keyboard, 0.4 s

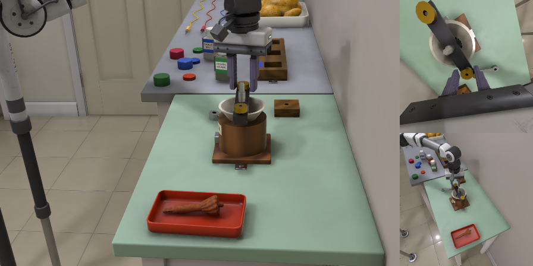R 74 384 998, 0 100 0, -92 0 40, 34. Camera 512, -2 44 90, 100 5 0

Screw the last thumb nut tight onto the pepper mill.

> e6 x34
